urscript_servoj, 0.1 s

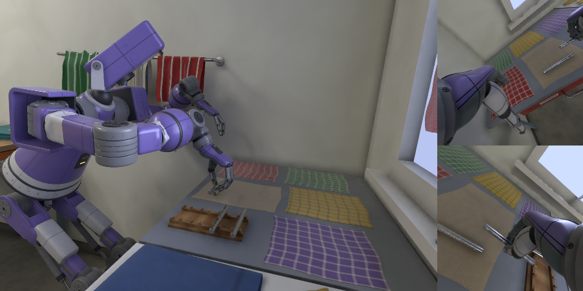R joints 123 24 -85 106 -128 89 -99, 566 1 839, 0 0 -100, 100 -1 0, 7, tips 16 35 124, 20 58 125, 4 57 125, -13 56 121. L joints 49 79 23 134 81 -96 39, 415 328 953, 0 0 -100, -100 0 0, 96, tips 15 12 123, 21 -106 124, 4 -106 125, -13 -107 122. Torso joints 261. Base. Camera 778 -838 1157, -25 94 -21, 96 27 6
servoj([2.1463, 0.4197, -1.4791, 1.8467, -2.2402, 1.5508, -1.7297]) # right
rq_move(237) # right
set_thumb([0.016, 0.035, 0.124]) # right
set_index([0.020, 0.058, 0.125]) # right
set_middle([0.004, 0.057, 0.125]) # right
set_ring([-0.013, 0.056, 0.121]) # right
servoj([0.8509, 1.3723, 0.3977, 2.3374, 1.4115, -1.6673, 0.6781]) # left
rq_move(0) # left
set_thumb([0.015, 0.012, 0.123]) # left
set_index([0.021, -0.106, 0.124]) # left
set_middle([0.004, -0.106, 0.125]) # left
set_ring([-0.013, -0.107, 0.122]) # left
set_torso([0.261])
set_base([0.000, 0.000, 0.0000])

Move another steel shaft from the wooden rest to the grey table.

servoj([2.1513, 0.2916, -1.4871, 1.7503, -2.2516, 1.5643, -1.7018]) # right
rq_move(255) # right
set_thumb([0.016, 0.057, 0.116]) # right
set_index([0.020, 0.043, 0.120]) # right
set_middle([0.004, 0.052, 0.122]) # right
set_ring([-0.012, 0.052, 0.120]) # right
servoj([0.8504, 1.3700, 0.3996, 2.3374, 1.4115, -1.6683, 0.6775]) # left
